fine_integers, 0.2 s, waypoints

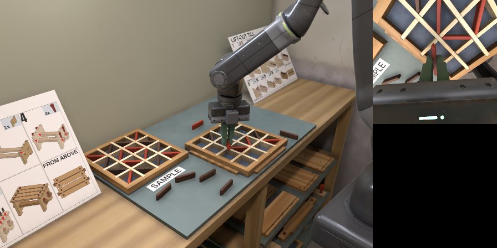R 471 109 79, 0 0 -100, -55 -83 0, 7. Base. Camera -85 767 575, 66 -59 -46, -67 -74 -1
47086,10910,7927,-30033,9083,-58,682,0,0,0

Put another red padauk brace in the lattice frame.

41173,10039,6379,-29860,9757,15,0,-10,25,0
